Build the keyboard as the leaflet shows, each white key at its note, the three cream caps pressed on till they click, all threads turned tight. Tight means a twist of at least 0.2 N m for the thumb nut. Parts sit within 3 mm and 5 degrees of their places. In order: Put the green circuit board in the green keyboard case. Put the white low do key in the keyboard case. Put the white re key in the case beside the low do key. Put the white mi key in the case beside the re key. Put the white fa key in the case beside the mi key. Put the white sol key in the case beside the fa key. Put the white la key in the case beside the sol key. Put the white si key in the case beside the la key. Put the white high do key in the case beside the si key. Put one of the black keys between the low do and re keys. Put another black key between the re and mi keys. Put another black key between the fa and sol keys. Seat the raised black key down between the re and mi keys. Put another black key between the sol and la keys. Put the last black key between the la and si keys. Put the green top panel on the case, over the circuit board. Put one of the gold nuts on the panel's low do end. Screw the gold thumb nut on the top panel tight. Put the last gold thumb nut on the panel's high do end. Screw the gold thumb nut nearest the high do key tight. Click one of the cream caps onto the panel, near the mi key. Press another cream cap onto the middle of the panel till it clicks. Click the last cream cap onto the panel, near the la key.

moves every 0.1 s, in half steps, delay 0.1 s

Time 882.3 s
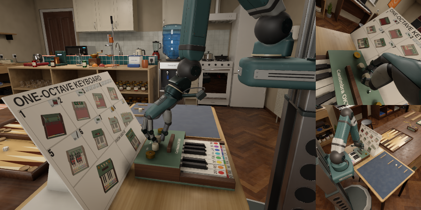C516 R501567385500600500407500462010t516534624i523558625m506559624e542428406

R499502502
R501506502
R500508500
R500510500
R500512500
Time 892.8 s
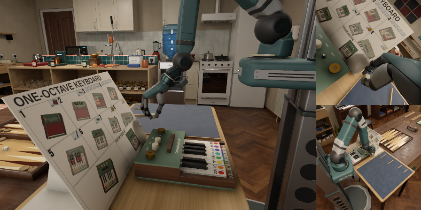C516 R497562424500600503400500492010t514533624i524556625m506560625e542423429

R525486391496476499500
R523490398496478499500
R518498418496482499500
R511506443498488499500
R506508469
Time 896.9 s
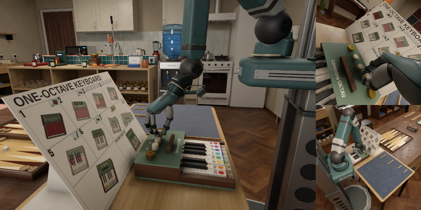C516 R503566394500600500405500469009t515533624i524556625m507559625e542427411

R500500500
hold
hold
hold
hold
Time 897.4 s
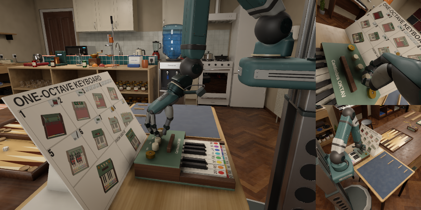C516 R503566394500600500405500469010t515533624i524556625m507559625e542427411

hold
R500502500
R500504500
hold
R500506500
hold
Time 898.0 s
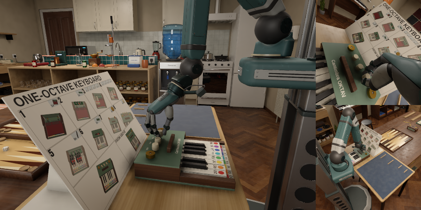C516 R503566394500600500405500469009t515533624i524556625m507559625e542427411

R500504500
R498502501
R499502502
R501500502
R502498499
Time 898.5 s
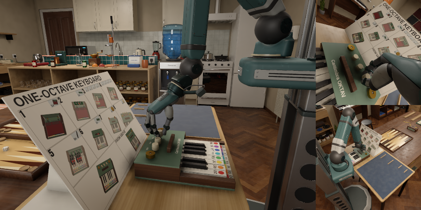C516 R503566394500600500405500469009t515533624i524556625m507559625e542427411

R502500499
R500504500
R500506500
R500506500
R501506502
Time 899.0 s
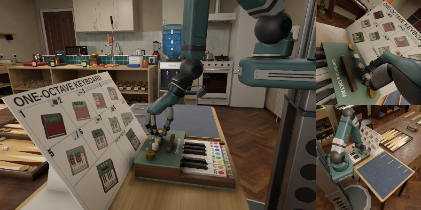C516 R503567394500600500405500469010t515533624i524556625m507559625e541427411

R501506502
R500506500
R500508500
R500510500
R500512500
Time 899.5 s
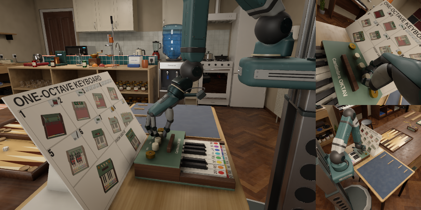C516 R503568394499600500405499469009t515533624i524556625m507559625e540428410

R500512500
R500512500
hold
R502514501
hold
R502512501t503524491m499489495
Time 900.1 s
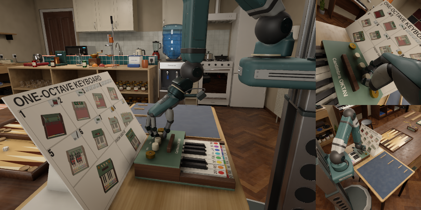C516 R503569394499600500405499469009t515533624i524555625m507558624e540429410

hold
R498500501500500500500
hold
hold
R500502500
hold
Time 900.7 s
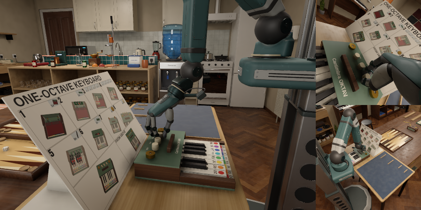C516 R503569394499600500405499469009t515533624i524555625m507559625e540429410

Rt502517494i498492497m499492496
Rt501505499i499498499m500498499
R500500500t500499500i500501500m500501500
Rt500497500i500504500m500504500
Rt500496500i500507500m500505500
Rt500492500i501513500m500510500
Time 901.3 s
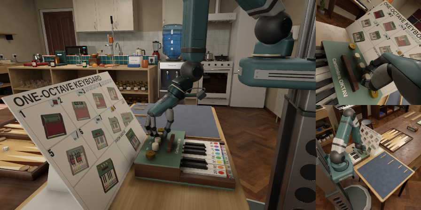C516 R503568394499600500405499469014t515530624i524557625m507561625e540429410

Rt500494500i500511500m500507500
Rt500498500i500506500
R500498500t501495500i499507500m500506500
R500490500t501488500i499512500m500513500
R500478500
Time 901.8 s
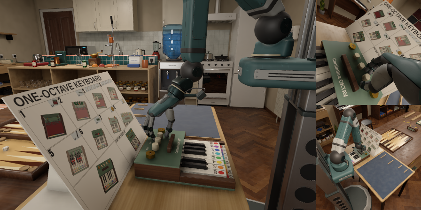C516 R503568394499600500405499469032t515523624i524571625m507570625e540429410

R503458497500498500500i500507500
R511442488500496500500
R522430477500492500500
R534424465499488498500
R540424459501486498500
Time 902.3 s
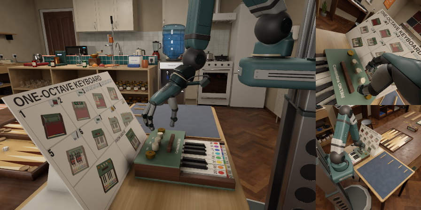C516 R505557392499600500406499466055t515512624i524582625m507582625e550418412

R540432459501486498500
R530450466499488498500
R521468477
R509486487500496500500
R505496494
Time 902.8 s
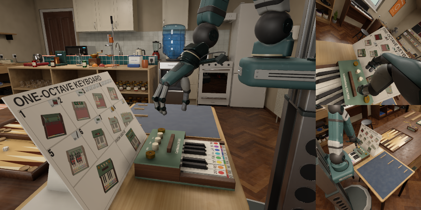C516 R514542384500600500410500457055t515512624i524582625m507582625e566407413

hold
hold
hold
hold
hold
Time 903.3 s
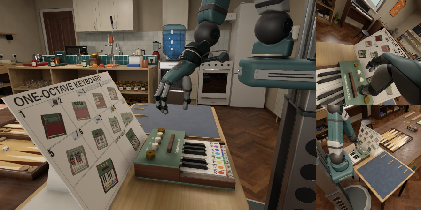C516 R514541383500600500410500456055t515512624i524582625m507582625e567407413

hold
hold
hold
hold
hold
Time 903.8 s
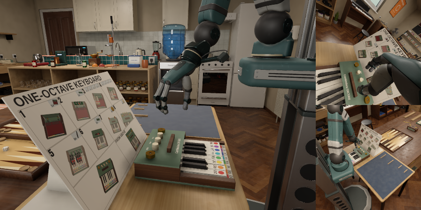C516 R514541383500600500410500456055t515512624i524582625m507582625e567407413

done
